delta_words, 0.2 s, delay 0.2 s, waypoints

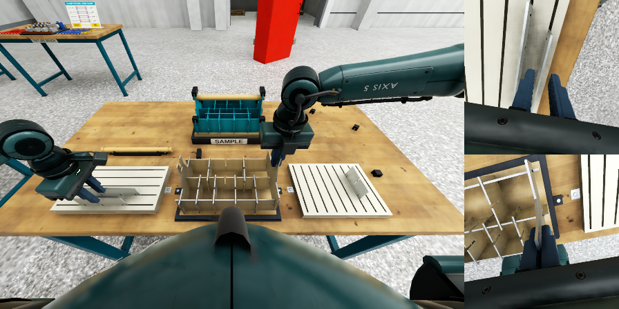R 122 344 283, 0 100 0, 100 0 1, 3. L -381 409 218, 0 100 0, 0 0 -100, 20. Base. Head 0 48. Camera 507, 0 74 67, 100 0 0

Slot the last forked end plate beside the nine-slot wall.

R down 14 tipaway 0 close 3 L right 0 tipaway 0 B500500500
